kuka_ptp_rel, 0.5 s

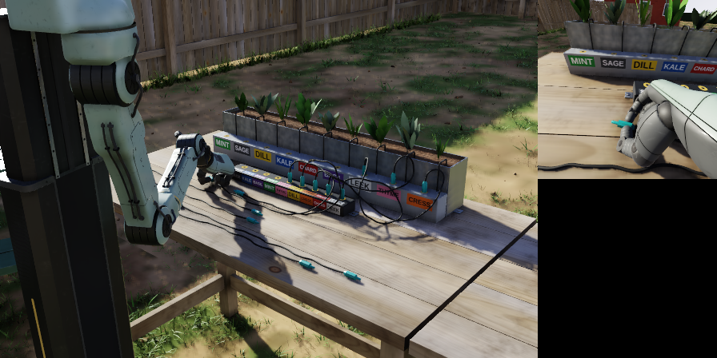R joints -108 11 100 -9 -66 57, -117 597 4, -45 24 -86, 47 88 0, 0, tips 23 40 128, 25 66 130, 8 51 82, -13 48 73. Torso joints 640. Base. Camera 981 -863 760, -48 79 -38, 86 51 -3

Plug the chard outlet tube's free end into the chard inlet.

PTP_REL {A1 -0.74, A2 2.77, A3 12.18, A4 -1.34, A5 -12.72, A6 -11.84}
SET_thumb({thumb_x -0.3, thumb_y -4.2, thumb_z 2.9})
SET_index({index_x -0.8, index_y 3.6, index_z 3.0})
SET_middle({middle_x 0.1, middle_y 1.3, middle_z -4.5})
SET_ring({ring_x 0.0, ring_y 1.9, ring_z -4.8})
